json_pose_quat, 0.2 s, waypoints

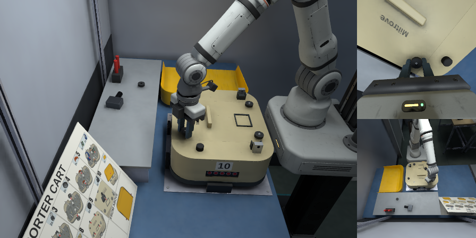R 507 162 157, 0 0 -100, -62 79 0, 29. Base. Camera 554 857 769, -3 -78 -63, -100 -1 6
{"arm": {"position": [0.507, 0.162, 0.157], "rotation": [0.002, -0.327, 0.945, 0.000], "gripper": 0.029}, "base": [0.000, 0.000, 0.000]}

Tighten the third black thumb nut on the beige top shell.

{"arm": {"position": [0.504, 0.162, 0.157], "rotation": [-0.003, -0.063, 0.998, 0.003], "gripper": 0.019}}
